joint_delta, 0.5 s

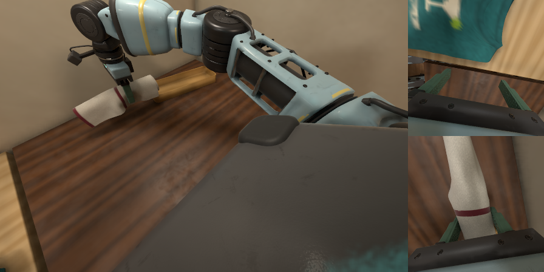R joints 130 19 -94 56 97 -87 -47, 682 -162 917, 9 7 -99, 99 -11 8, 62. L joints 133 57 -81 120 104 -102 -25, 433 255 965, 0 0 -100, 100 0 0, 110. Torso joints 326. Base. Camera 192 -54 1218, 42 -43 -80, -72 -69 0

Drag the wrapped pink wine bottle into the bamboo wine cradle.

R497631499531486504439490 L495501497502496504500500 T504 B500500500
